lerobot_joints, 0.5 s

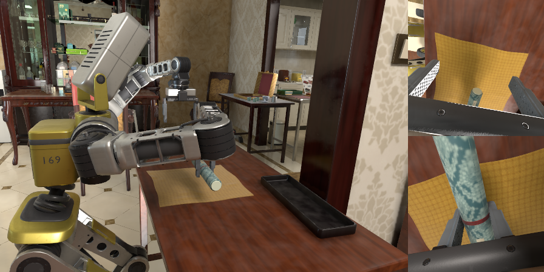R joints 104 30 -92 109 103 -91 -9, 383 -74 78, 0 0 -100, -100 2 0, 37. L joints 132 44 -99 109 125 -100 -25, 352 166 215, 0 0 -100, 100 0 0, 110. Torso joints 240. Base. Camera 103 -914 440, 30 92 -26, 95 -30 4
{"right_j1.pos": 103.9, "right_j2.pos": 29.7, "right_j3.pos": -91.7, "right_j4.pos": 109.0, "right_j5.pos": 103.2, "right_j6.pos": -91.3, "right_j7.pos": -9.5, "right_grip.pos": 33, "left_j1.pos": 132.3, "left_j2.pos": 44.3, "left_j3.pos": -99.2, "left_j4.pos": 109.1, "left_j5.pos": 125.3, "left_j6.pos": -99.5, "left_j7.pos": -24.5, "left_grip.pos": 100, "t1.pos": 239.7, "forward.pos": 0.0, "left.pos": 0.0, "turn_left.pos": 0.0}

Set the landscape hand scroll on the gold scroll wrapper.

{"right_j1.pos": 101.0, "right_j2.pos": 13.3, "right_j3.pos": -94.7, "right_j4.pos": 102.7, "right_j5.pos": 100.2, "right_j6.pos": -85.5, "right_j7.pos": -1.3, "right_grip.pos": 28, "left_j1.pos": 132.4, "left_j2.pos": 44.3, "left_j3.pos": -99.1, "left_j4.pos": 109.0, "left_j5.pos": 125.4, "left_j6.pos": -99.7, "left_j7.pos": -24.5, "left_grip.pos": 100, "t1.pos": 238.6, "forward.pos": -0.1, "left.pos": 0.0, "turn_left.pos": 0.0}
